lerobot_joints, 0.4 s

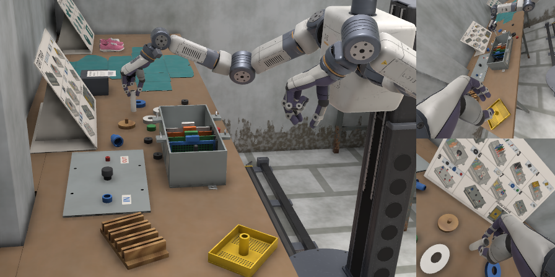R joints 48 31 -13 68 32 -76 0, 708 -397 88, 0 0 -100, 100 -1 0, 6, tips 14 31 124, 16 59 125, 7 44 68, -10 40 60, -21 40 54. L joints 103 97 -73 100 120 -92 -40, 381 480 318, 0 0 -100, -65 76 0, 24, tips 15 -28 124, 24 -66 125, 6 -66 125, -10 -40 66, -21 -39 60. Torso joints 655. Base. Camera 792 1525 752, -17 -90 -40, -98 18 3
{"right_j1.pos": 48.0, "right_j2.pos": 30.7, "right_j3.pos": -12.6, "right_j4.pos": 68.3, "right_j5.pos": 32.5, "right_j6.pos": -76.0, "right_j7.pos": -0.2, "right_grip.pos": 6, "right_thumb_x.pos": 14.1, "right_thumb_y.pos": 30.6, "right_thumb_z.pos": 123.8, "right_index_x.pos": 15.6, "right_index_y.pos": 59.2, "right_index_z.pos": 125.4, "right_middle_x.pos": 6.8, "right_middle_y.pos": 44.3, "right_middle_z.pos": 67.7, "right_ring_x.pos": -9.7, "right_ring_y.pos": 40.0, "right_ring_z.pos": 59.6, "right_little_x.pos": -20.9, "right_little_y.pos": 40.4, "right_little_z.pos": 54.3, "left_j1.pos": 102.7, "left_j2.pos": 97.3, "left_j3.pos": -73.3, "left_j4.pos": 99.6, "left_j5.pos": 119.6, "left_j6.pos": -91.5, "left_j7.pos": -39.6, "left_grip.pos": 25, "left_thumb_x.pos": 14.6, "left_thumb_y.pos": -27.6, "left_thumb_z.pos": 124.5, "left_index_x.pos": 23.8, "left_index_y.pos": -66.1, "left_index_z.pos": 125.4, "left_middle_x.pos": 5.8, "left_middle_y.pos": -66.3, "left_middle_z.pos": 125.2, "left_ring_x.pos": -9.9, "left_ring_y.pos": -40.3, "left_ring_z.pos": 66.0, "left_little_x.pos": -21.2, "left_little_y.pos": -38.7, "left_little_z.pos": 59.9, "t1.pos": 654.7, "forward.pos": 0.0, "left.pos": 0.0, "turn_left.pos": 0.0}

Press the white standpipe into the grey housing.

{"right_j1.pos": 45.2, "right_j2.pos": 29.5, "right_j3.pos": -13.7, "right_j4.pos": 86.7, "right_j5.pos": 29.9, "right_j6.pos": -88.6, "right_j7.pos": 10.8, "right_grip.pos": 0, "right_thumb_x.pos": 18.1, "right_thumb_y.pos": 50.5, "right_thumb_z.pos": 117.8, "right_index_x.pos": 18.7, "right_index_y.pos": 39.8, "right_index_z.pos": 117.3, "right_middle_x.pos": 6.9, "right_middle_y.pos": 44.4, "right_middle_z.pos": 63.3, "right_ring_x.pos": -9.7, "right_ring_y.pos": 41.0, "right_ring_z.pos": 56.7, "right_little_x.pos": -21.3, "right_little_y.pos": 41.3, "right_little_z.pos": 51.2, "left_j1.pos": 102.7, "left_j2.pos": 97.3, "left_j3.pos": -73.3, "left_j4.pos": 99.6, "left_j5.pos": 119.6, "left_j6.pos": -91.5, "left_j7.pos": -39.6, "left_grip.pos": 25, "left_thumb_x.pos": 14.7, "left_thumb_y.pos": -27.6, "left_thumb_z.pos": 124.5, "left_index_x.pos": 23.4, "left_index_y.pos": -66.8, "left_index_z.pos": 125.4, "left_middle_x.pos": 5.8, "left_middle_y.pos": -66.2, "left_middle_z.pos": 125.2, "left_ring_x.pos": -10.0, "left_ring_y.pos": -40.6, "left_ring_z.pos": 65.2, "left_little_x.pos": -20.9, "left_little_y.pos": -38.7, "left_little_z.pos": 60.0, "t1.pos": 654.7, "forward.pos": 0.0, "left.pos": 0.1, "turn_left.pos": 0.0}
